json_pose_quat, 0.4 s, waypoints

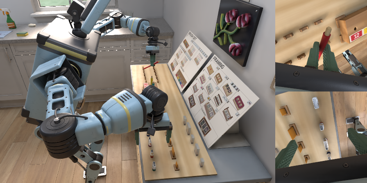R 411 -438 958, 0 1 -100, -100 1 0, 110. L 508 214 971, -4 -36 -93, -55 -77 32, 11. Base. Camera 318 -989 1559, 6 83 -55, 100 -9 -2
{"right": {"position": [0.411, -0.438, 0.958], "rotation": [0.003, -0.703, 0.711, 0.006], "gripper": 0.110}, "left": {"position": [0.508, 0.214, 0.971], "rotation": [0.182, 0.940, -0.286, 0.036], "gripper": 0.011}, "base": [0.000, 0.000, 0.000]}

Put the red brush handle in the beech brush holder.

{"left": {"position": [0.496, 0.156, 0.983], "rotation": [0.277, 0.839, -0.432, 0.181], "gripper": 0.000}}
